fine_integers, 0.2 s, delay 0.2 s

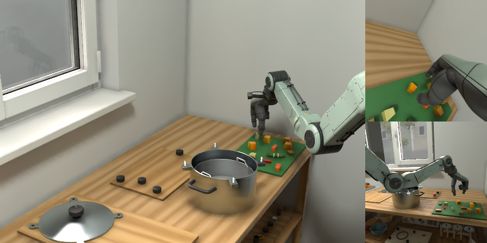R 722 -312 886, 0 0 -100, 83 -55 0, 36, tips 19 18 149, 20 94 150, 8 53 90, -13 48 80. Base. Camera -448 1210 1662, 67 -64 -37, -68 -73 2
72154,-31209,88566,-27656,-14856,39,3639,1942,1798,14868,1975,9443,14957,777,5251,9007,-1324,4814,7997,0,0,0

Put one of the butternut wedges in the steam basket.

72171,-31226,85841,-27658,-14857,31,3645,1949,1776,14862,1971,9444,14954,699,5255,8970,-1324,4810,7934,14,0,-1
